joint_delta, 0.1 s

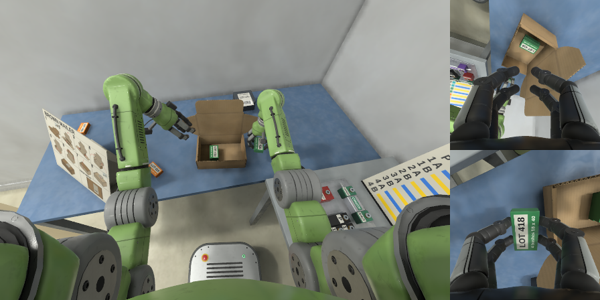R joints -2 3 74 25 44 -126 -33, 568 -178 121, 0 0 -100, 17 99 0, 38, tips 18 -26 146, 18 28 146, -18 28 146, -18 -27 146. L joints 8 -10 84 49 93 -147 -83, 540 128 267, 17 -49 -85, 88 47 -9, 19, tips 18 17 146, 18 -17 147, -18 -17 147, -18 17 147. Torso joints 735. Base. Head -2 56. Camera 105 -2 769, 56 -2 -83, -3 -100 0

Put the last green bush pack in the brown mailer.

R437541472477493514515485t500517494i500475491m500476492r500524492 L518609446437556498417499t500500500i500500500m500500500r500501500 B500500500
